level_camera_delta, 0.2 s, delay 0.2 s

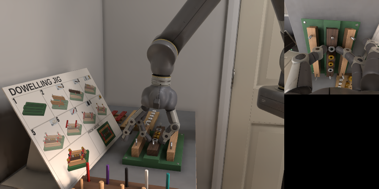R 49 313 734, -6 100 1, -98 -6 21, 24, tips 0 -25 175, 30 95 176, 0 22 178, -30 96 176. Base. Camera 1243, 0 23 97, 100 -2 0

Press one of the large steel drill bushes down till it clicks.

R500491500500500500503t500499500i500526484m500501500r500526483 B500500500
